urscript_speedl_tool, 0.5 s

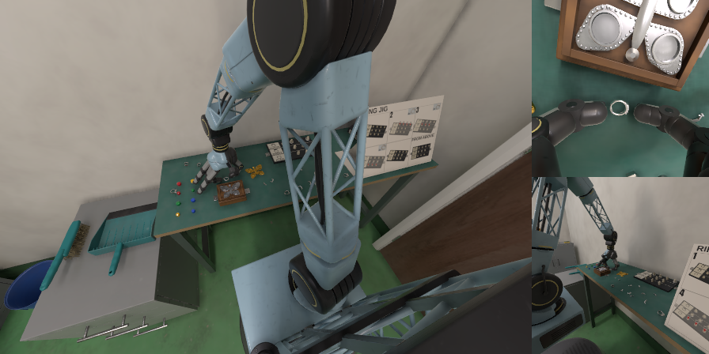R -181 620 510, -6 100 -4, -87 -7 -49, 29, tips 0 -27 157, 30 124 157, 0 26 160, -30 125 157. Camera 624, 0 77 64, 100 0 0

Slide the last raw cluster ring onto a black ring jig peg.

speedl(in_tool([-0.001, 0.000, 0.004, 0.00, 0.00, 0.00]), a=5)
rq_move(221)
set_thumb([0.000, 0.010, 0.001])
set_index([0.000, 0.000, 0.000])
set_middle([0.000, -0.010, 0.000])
set_ring([0.000, 0.000, 0.000])
